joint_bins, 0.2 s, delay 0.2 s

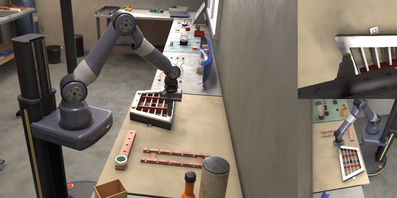R joints -42 44 86 0 49 -63, 408 314 858, 0 1 -100, -97 -25 0, 0. Torso joints 486. Camera 864 -977 1579, -37 82 -43, 91 42 2

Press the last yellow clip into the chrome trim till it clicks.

128 124 127 127 133 128 93 128
